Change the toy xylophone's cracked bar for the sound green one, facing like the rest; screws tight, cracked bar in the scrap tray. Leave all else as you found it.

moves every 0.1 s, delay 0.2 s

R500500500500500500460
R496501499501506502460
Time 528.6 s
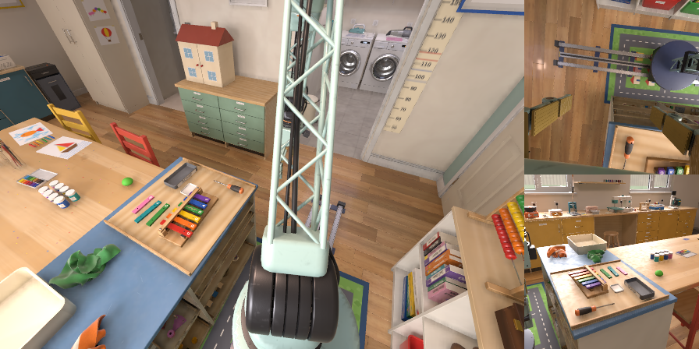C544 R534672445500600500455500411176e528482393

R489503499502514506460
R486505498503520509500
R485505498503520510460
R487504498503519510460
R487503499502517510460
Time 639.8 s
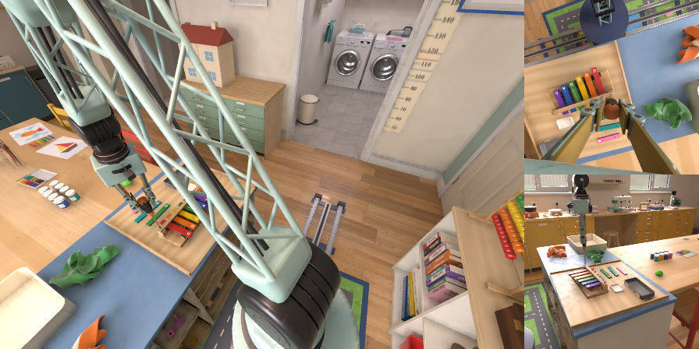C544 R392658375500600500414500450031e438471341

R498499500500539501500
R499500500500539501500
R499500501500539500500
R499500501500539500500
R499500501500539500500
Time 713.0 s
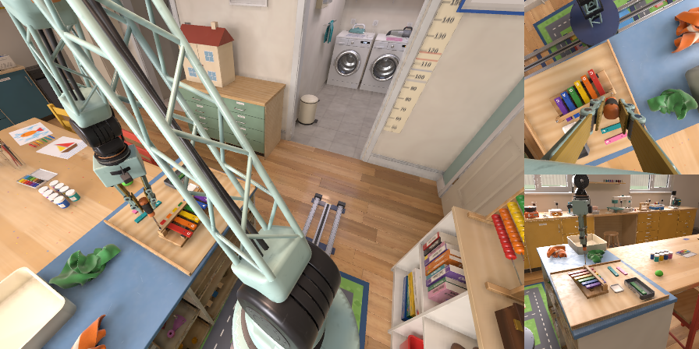C544 R392659375500600500407500463032e437471341

R500501499500540500500
R499501500500541500500
R499501500500541500500
R499501500500540500500
R499501501500540500500
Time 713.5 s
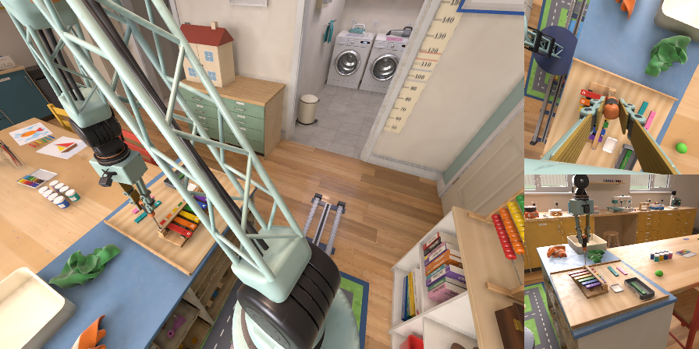C544 R392659375500600500408500540032e437471341

R499501501499541500500
R499501501500540500500
R500501501500540500500
R500501501500540500500
R500501501500540500500
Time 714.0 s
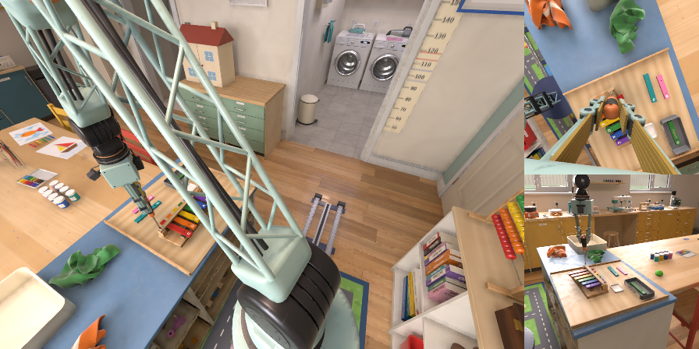C544 R391659376500600500462500593032e437471341

R500501501500538500500
R500501501500532500500
R500501501500524500500
R500501500500516500500
R500501500500509500500
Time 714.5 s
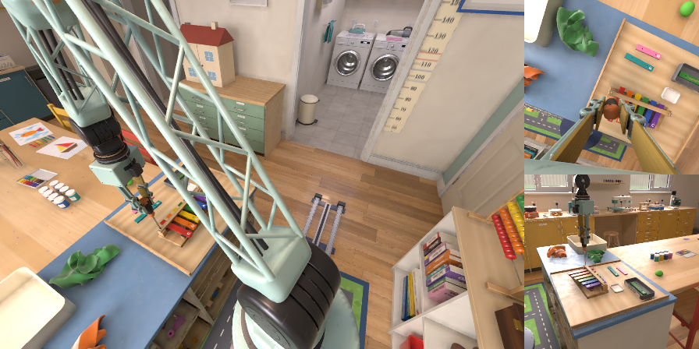C544 R391660376500600500530500595032e437472342

hold
hold
hold
hold
R500499500
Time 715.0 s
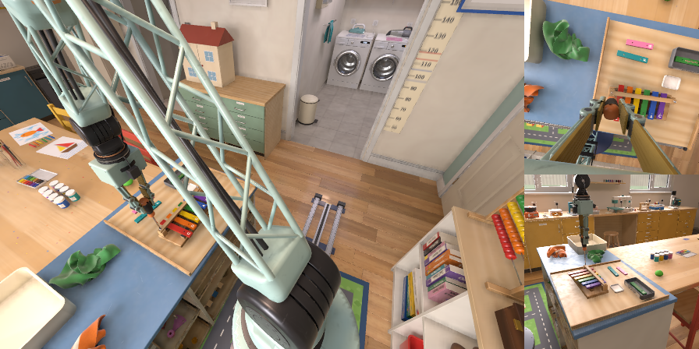C544 R392660376500600500541500591032e437472342

R500497500
R500495500
R500495501500497500500
R500497500500483500500
R500499499500469500500
